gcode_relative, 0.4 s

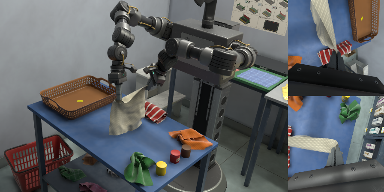R 652 -50 222, 17 29 -94, 87 41 28, 2. L 460 -40 221, 4 -47 -88, -44 -80 40, 2. Base. Camera 1591 918 947, -67 -58 -47, -68 73 7

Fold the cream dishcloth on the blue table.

T1 G91 G1 X0.4 Y-34.1 Z-20.4 A-3.3 B-0.8 C-0.5 S0.0
T2 G91 G1 X0.4 Y-35.1 Z-20.7 A0.3 B-0.8 C-0.6 S0.3
